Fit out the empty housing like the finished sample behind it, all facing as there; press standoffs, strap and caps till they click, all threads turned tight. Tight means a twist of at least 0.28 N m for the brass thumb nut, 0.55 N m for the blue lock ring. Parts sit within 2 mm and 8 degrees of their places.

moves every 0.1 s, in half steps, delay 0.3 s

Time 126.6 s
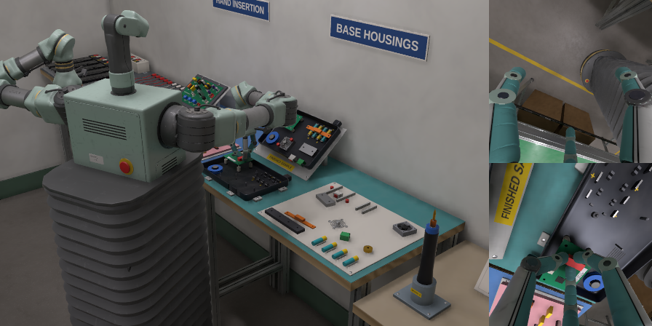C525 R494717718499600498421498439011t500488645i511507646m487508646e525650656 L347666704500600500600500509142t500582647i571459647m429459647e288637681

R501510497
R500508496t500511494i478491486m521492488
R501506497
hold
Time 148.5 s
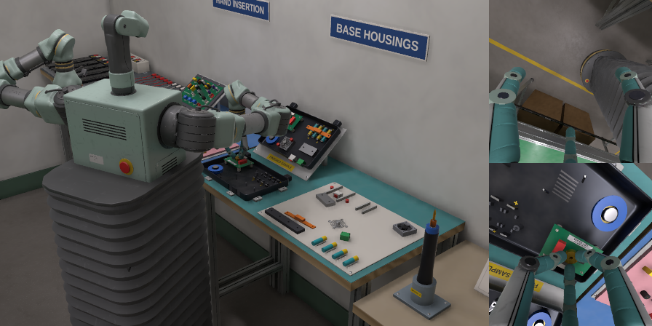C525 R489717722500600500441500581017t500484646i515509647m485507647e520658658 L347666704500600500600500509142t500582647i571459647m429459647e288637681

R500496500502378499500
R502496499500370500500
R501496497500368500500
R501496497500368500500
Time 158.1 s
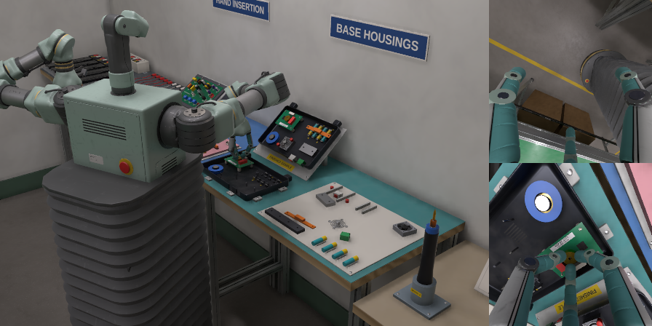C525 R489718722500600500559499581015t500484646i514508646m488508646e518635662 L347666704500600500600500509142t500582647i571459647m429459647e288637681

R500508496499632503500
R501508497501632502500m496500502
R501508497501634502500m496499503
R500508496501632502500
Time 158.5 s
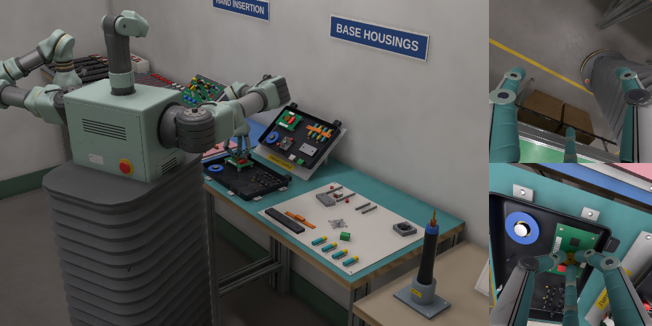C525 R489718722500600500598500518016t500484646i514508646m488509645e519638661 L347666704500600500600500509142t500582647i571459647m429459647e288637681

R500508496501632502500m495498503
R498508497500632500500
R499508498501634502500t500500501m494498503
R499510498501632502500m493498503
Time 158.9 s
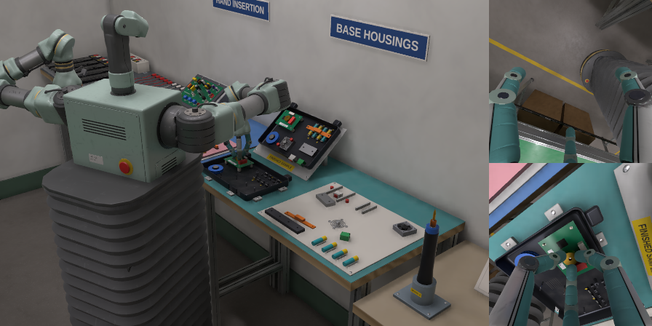C525 R489718722500600500579500439016t500484646i514508646m488509646e520641661 L347666704500600500600500509142t500582647i571459647m429459647e288637681

R501510497501632502500
R501510497500632500500e498538497
R500506496500632500500e500534496
R500506496500632500500i499501501
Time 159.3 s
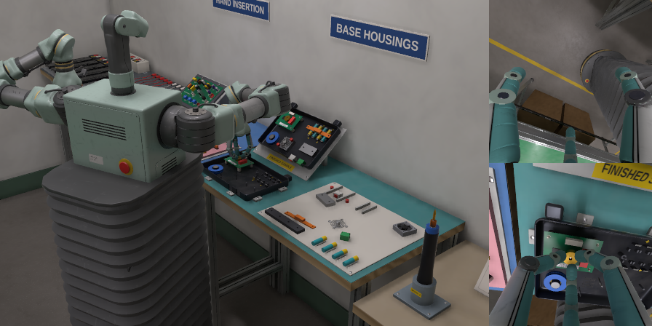C525 R489718722500600500507500400016t500484647i514508646m487509647e520644660 L347666704500600500600500509142t500582647i571459647m429459647e288637681

R500506496501632502500t500500499m501499499
R500506496501634502500i498503501m502499499
R498506497501634502500t500501499m503499499
R498506497501632502500i498504501m504499498
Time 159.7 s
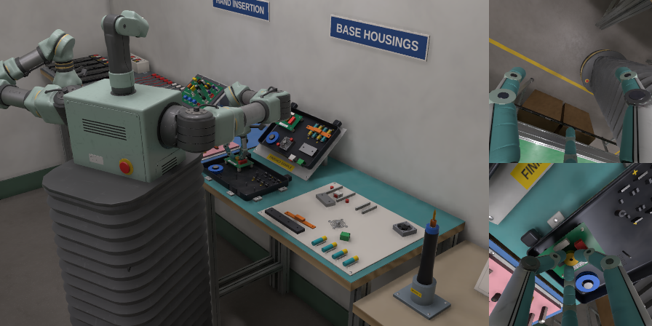C525 R489718722500600500431500428020t500483647i515506646m481508649e521649660 L347666704500600500600500509142t500582647i571459647m429459647e288638681

R499506498501632502500i498505501
R501506497501632502500m505500498
R501506497500634500500i497506502m506500498
R500506496500626500500m505500498
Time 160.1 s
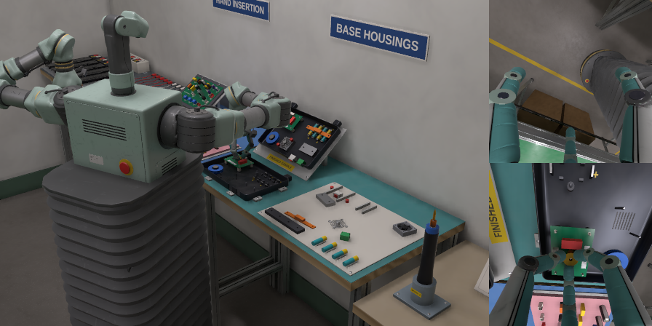C525 R489718722500600500401500514019t500483647i515506646m482507648e520654659 L347666704500600500600500509142t500582647i571459647m429459647e288638681

R501504497500586500500m505500498
R501500497500542500500i497506501
R502496499m504500499
R501492497
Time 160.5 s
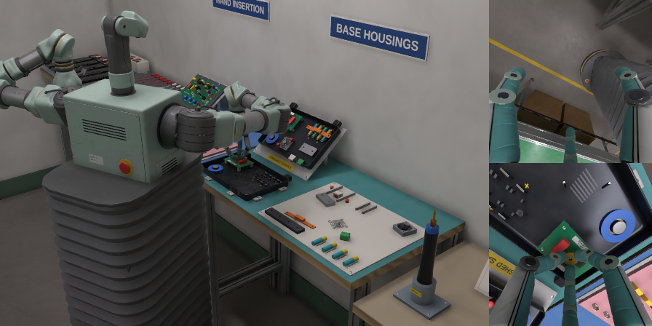C525 R489718722500600500433500574016t500485646i514507647m485508647e520658658 L347666704500600500600500509142t500582647i571459647m429459647e288637681

R501492497
Rm499500500
Ri501497499
Ri502496499m498500501
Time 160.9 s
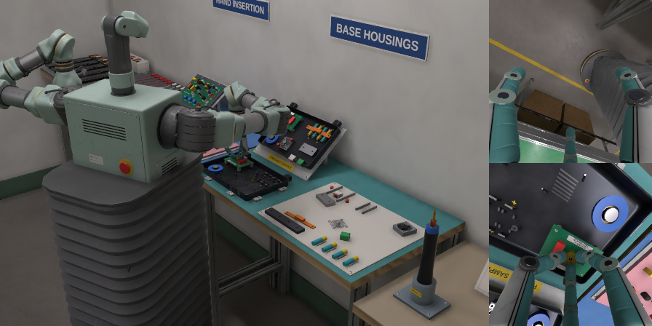C525 R489718722500600500441500581015t500484646i512512648m488508646e520658658 L347666704500600500600500509142t500582647i571459647m429459647e288637681

Ri502496499
R501496497501492502500
R501496497501452502500
R501496497500408500500e499484505
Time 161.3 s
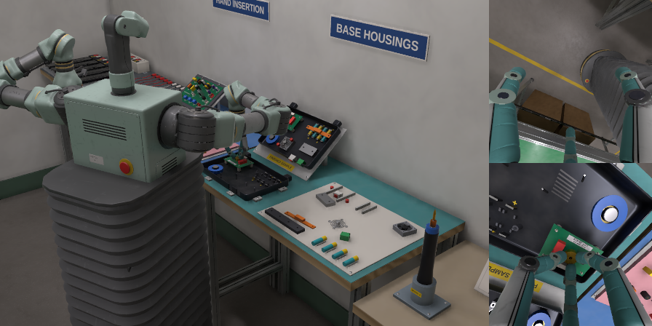C525 R489717722500600500441500581015t500484646i513509647m487508646e520657658 L347666704500600500600500509142t500582647i571459647m429459647e288638681

R502496499500378500500
R501498497500370500500
R501498497500368500500
R501498497502368499500
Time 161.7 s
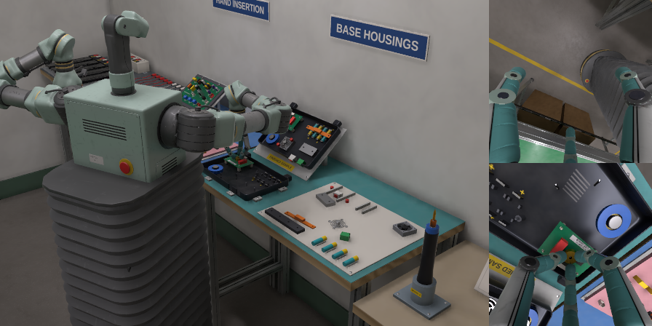C525 R489717722500600500416500554016t500484646i514508647m486508647e520655659 L347666704500600500600500509142t500582647i571459647m429459647e288637681

R501496497502368499500
R501496497500368500500
R501496497499366498500
R499498498499366498500
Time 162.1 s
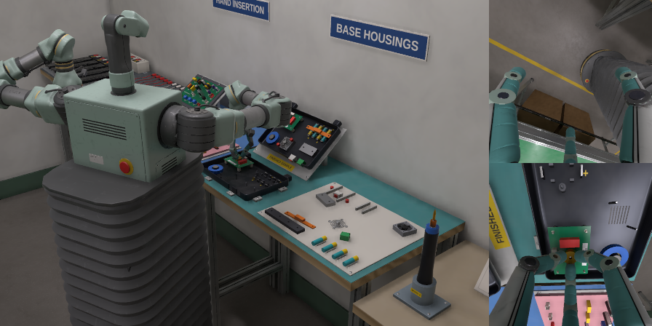C525 R489717722500600500404500472016t500484646i514508647m486508647e521650659 L347666704500600500600500509142t500582647i571459647m429459647e288637681

R501498497502368499500
R501498497500368500500
R501496497500368500500e494488506
R501496497500368500500
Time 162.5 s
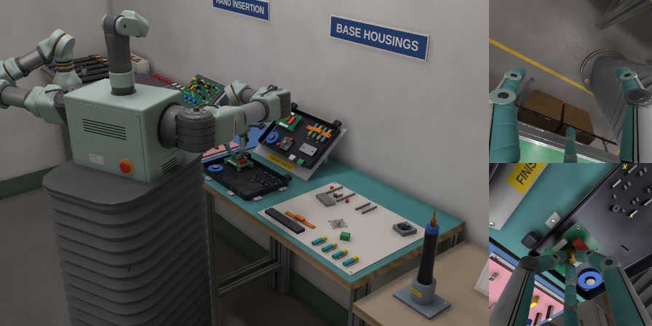C525 R489717722500600500458500409016t500484646i514508647m486508647e520645660 L347666704500600500600500509142t500582647i571459647m429459647e288637681

R501496497500368500500
R501498497500366500500
R501498497500366500500
R501498497500368500500
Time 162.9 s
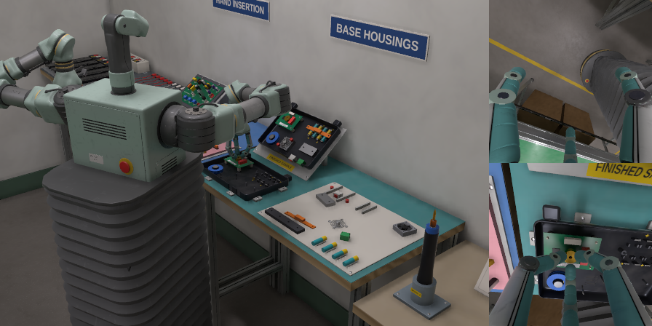C525 R489717722500600500550500414016t500484646i514508647m486508647e520641660 L347666704500600500600500509142t500582647i571459647m429459647e288637681

R501496497502368499500
R500496496500368500500
R501496497500368500500
R501498497500368500500
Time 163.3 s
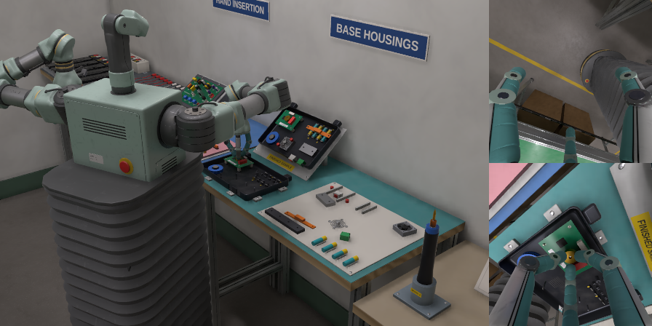C525 R489717722500600500596500471016t500484646i514508647m486508647e519638661 L347666704500600500600500509142t500582647i571459647m429459647e288637681

R501498497500366500500
R501498497500374500500
R501498497502414499500
R501502497
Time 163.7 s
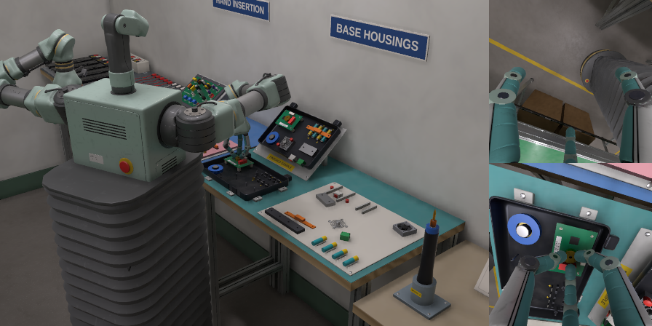C525 R489717722500600500585500553016t500484646i514508647m486508647e519635662 L347666704500600500600500509142t500582647i571459647m429459647e288637681

R501506497500490500500
R501508497500500500500
R500508496500512500500
R500506496500528500500
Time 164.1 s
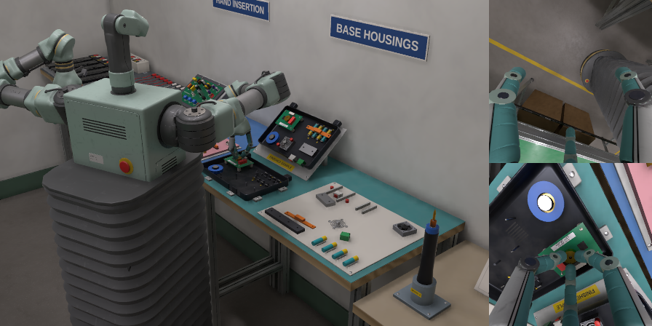C525 R489717722500600501550499587016t500484646i514508647m486508647e518634662 L347666704500600500600500509142t500582647i571459647m429459647e288637681

R500506496498566501500t500499500
R498506497499600503500m499500500e500524500
R498506497501624502500
R500506496500630500500t500499501m499499501
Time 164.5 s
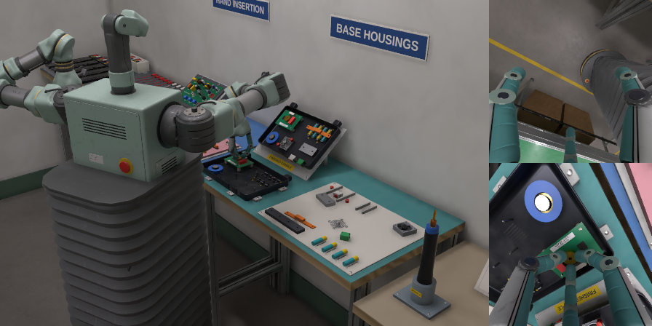C525 R489718722500600501559499581015t500484646i514508646m487508646e518635662 L347666704500600500600500509142t500582647i571459647m429459647e288637681

R500506496500632500500i500501500
R500506496499632503500m498499501
R501506497501632502500
R501506497501632502500m498498501
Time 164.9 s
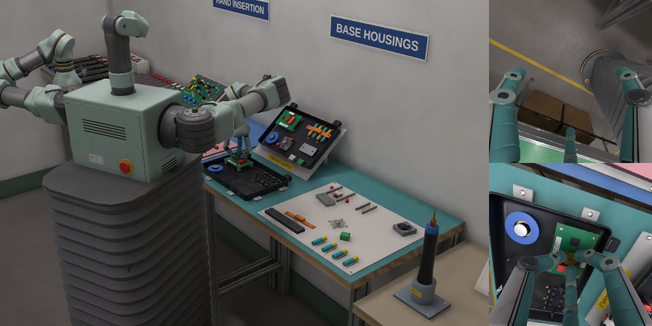C525 R489718722500600500598500518016t500484646i514508646m487509646e519638662 L347666704500600500600500509142t500582647i571459647m429459647e288637681

R501506497500632500500
R501506497500632500500i500501501
R501506497500634500500e499532498
R501506497501634502500
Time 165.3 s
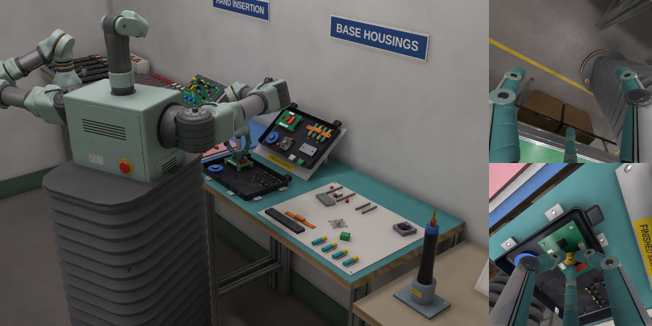C525 R489718722500600500579500439016t500484647i514508646m486509646e520641661 L347666704500600500600500509142t500582647i571459647m429459647e288637681

R501506497501632502500m498498501
R501508497500632500500
R500506496500632500500
R500506496500632500500m499498500
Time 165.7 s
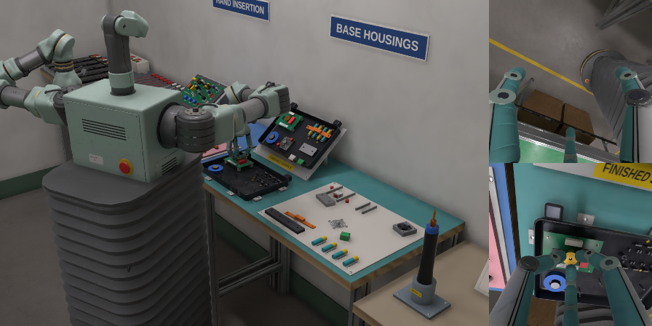C525 R489718722500600500507500400017t500484647i514508647m486509647e520645660 L347666704500600500600500509142t500582647i571459647m429459647e288637681

R500506496501632502500
R500506496501634502500t500501500i499505501m500497500
R500506496501634502500
R501506497500632500500m501498500
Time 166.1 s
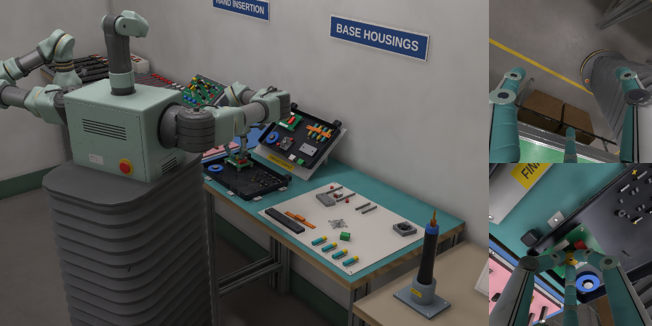C525 R489718722500600500431500428017t500483647i514506646m485508647e520649660 L347666704500600500600500509142t500582647i571459647m429459647e288637681

R501506497500632500500i499505501
R499506498500632500500t500501499i499505501m502499499
R501506497501632502500
R500506496501624502500i498506501m502499499e491540496
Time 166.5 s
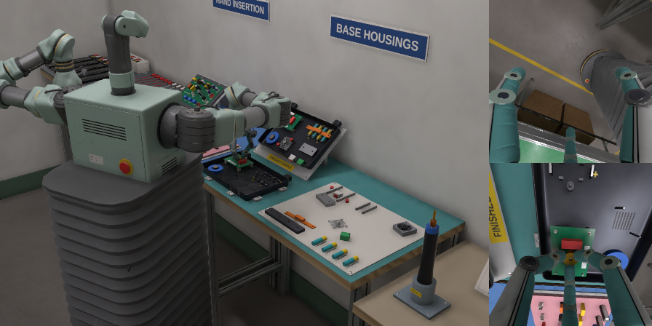C525 R489718722500600500400500503017t500483647i514507646m484507648e520653659 L347666704500600500600500509142t500582647i571459647m429459647e288637681

R500504496501586502500
R501500497500542500500m502500499
R501494497
R501490497500504500500t500498501m503500499
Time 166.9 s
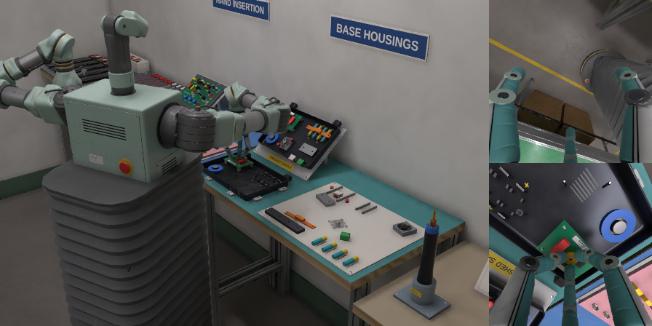C525 R489718722500600500433500574016t500485646i514508647m485507647e519659658 L347666704500600500600500509142t500582647i571459647m429459647e288637681

R501490497i499502500
Ri500498499m500501500
Ri501496499
Rt500501500
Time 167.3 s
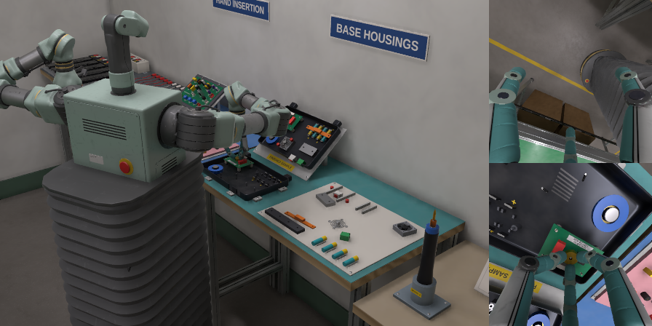C525 R489718722500600500441500581017t500484647i513513647m487507646e519658658 L347666704500600500600500509142t500582647i571459647m429459647e288637681

Ri501498500
R501498497500492500500i500499500
R499494498500452500500t500504498i495496497m505497497
R499492498500408500500t500501500i498499500m501499500
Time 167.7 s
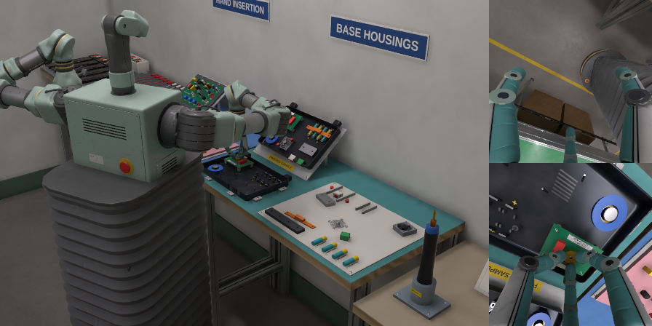C525 R489717722500600500441500581016t500484647i514509647m486508646e520658658 L347666704500600500600500509142t500582647i571459647m429459647e288637681

R501492497500378500500t500504498i495497497m505497497
R501494497500370500500t500508497i490494495m510494495
R501496497500368500500t500499501i502501501m498501501
R501496497500368500500t500501500i499499500m501499500
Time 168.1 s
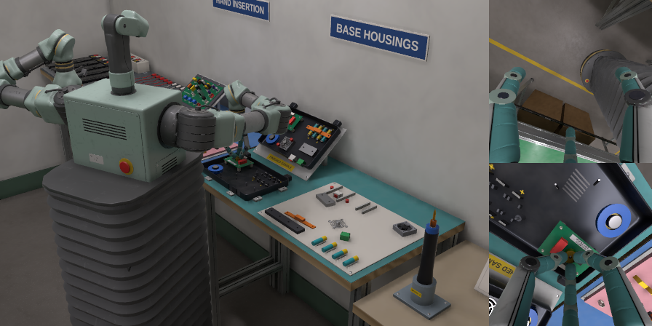C525 R489717722500600500416500554011t500486646i511507646m489507645e520655659 L347666704500600500600500509142t500582647i571459647m429459647e288637681

R501496497502368499500t500495502i505503503m495503503
R500498496502368499500
R501498497500366500500
R501498497500366500500
